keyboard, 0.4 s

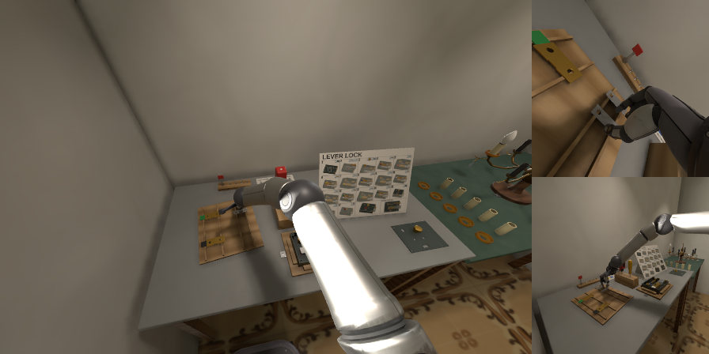R -117 647 491, 0 100 0, -29 0 96, 15, tips 13 20 104, 13 59 105, 5 36 63, -8 33 56. Base. Camera 1510, 0 68 73, 100 0 0

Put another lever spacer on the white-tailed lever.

> f2 x4 thumb 0 4 0 index 0 -5 0
